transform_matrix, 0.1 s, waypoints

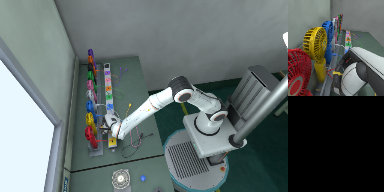R 758 -177 64, 51 -12 -85, -19 -98 2, 0, tips 23 54 154, 26 81 157, 9 64 89, -14 61 79, -32 60 72. Base. Camera 615 476 1137, -15 -62 -77, -97 25 -1
matrix: 0.840 -0.185 0.509 0.758 -0.146 -0.982 -0.117 -0.177 0.522 0.024 -0.853 0.064; gripper: 0.000; thumb: 0.023 0.054 0.154; index: 0.026 0.081 0.157; middle: 0.009 0.064 0.089; ring: -0.014 0.061 0.079; little: -0.032 0.060 0.072
base: 0.000 0.000 0.000

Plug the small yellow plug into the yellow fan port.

matrix: 0.814 -0.196 0.547 0.772 -0.150 -0.980 -0.127 -0.181 0.561 0.021 -0.827 0.062; thumb: 0.026 0.070 0.146; index: 0.029 0.065 0.148; middle: 0.009 0.064 0.090; little: -0.030 0.059 0.073
base: 0.000 0.001 0.000
